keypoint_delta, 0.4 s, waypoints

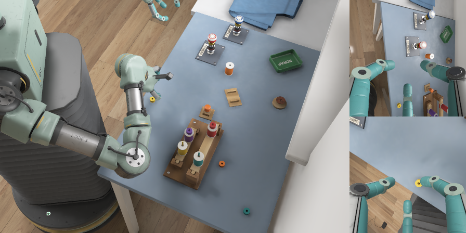R -77 1104 812, 22 90 37, -47 43 -77, 53, tips 0 -35 146, 30 17 147, -30 17 147. L -21 956 1051, 55 84 6, 83 -55 8, 54, tips 0 35 147, 30 -17 147, -30 -18 147. Camera 1184, 0 85 53, 100 0 0

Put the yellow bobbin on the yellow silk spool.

R492540508531499481503502491t500499501i500500500m500500500 L500500500504497500496502499t500500500i500500500m500500500
